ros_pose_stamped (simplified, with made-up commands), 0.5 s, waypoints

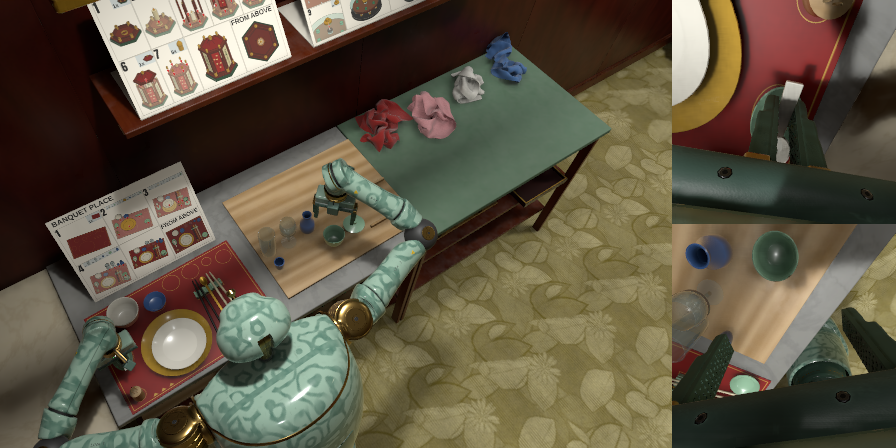R 413 -415 233, 2 0 -100, -76 -66 -1, 99. L 450 297 67, 0 0 -100, -2 100 1, 11. Base. Camera -292 161 1627, 41 -34 -84, -60 -80 3
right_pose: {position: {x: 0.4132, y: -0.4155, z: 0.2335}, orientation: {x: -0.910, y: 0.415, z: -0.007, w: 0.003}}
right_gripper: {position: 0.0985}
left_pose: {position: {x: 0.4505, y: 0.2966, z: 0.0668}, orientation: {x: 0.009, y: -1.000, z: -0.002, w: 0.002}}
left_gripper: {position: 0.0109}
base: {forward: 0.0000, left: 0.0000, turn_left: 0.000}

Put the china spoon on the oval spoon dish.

right_pose: {position: {x: 0.4135, y: -0.4155, z: 0.2333}, orientation: {x: -0.910, y: 0.415, z: -0.007, w: 0.003}}
left_pose: {position: {x: 0.4460, y: 0.2996, z: 0.0557}, orientation: {x: -0.010, y: -1.000, z: -0.002, w: 0.003}}
left_gripper: {position: 0.0005}
base: {forward: 0.0000, left: 0.0002, turn_left: 0.000}
